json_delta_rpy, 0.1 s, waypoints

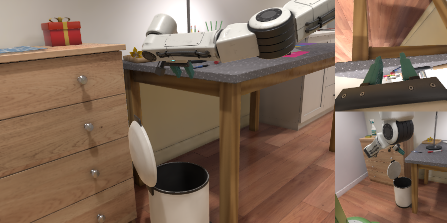R 638 475 752, 60 -39 -70, 57 82 2, 40. Camera -389 649 919, 95 -10 -28, -12 -99 -5

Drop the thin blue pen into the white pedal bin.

{"arm": {"position": {"x": 26.3, "y": -13.3, "z": 45.8}, "rotation": {"roll": 1.1, "pitch": 0.3, "yaw": -9.0}}}
